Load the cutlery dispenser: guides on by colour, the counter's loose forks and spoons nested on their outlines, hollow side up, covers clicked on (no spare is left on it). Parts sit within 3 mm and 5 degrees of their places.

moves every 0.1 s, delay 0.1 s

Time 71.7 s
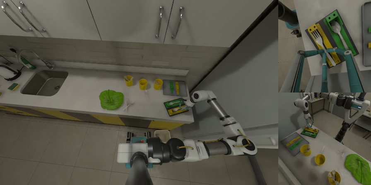C561 R609736329487599498570510570005t500493699i512507699m495503699e644657245

R499499499500500500500
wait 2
R498502498500501501500
R498505497501502501500
R498510497
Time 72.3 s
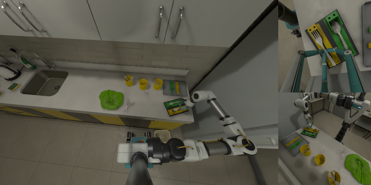C561 R608737329487599498571511570005t500493699i512507699m495503699e644657245

R499513498
R499514499501500500500
R499514500
R499512499
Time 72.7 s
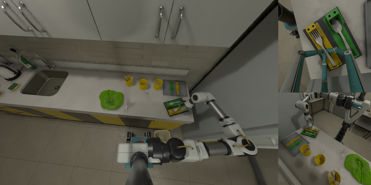C561 R608741329486599500571510569005t500493699i512507699m495503699e644657244

R499510499
R499508499
R499507499
R498505499
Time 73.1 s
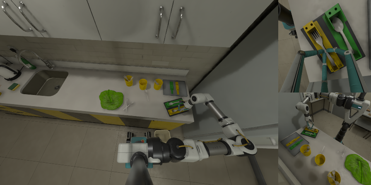C561 R609745329486599500571510569005t500493699i512507699m495503699e644658245

R498503499
R499502499
R499501499
hold
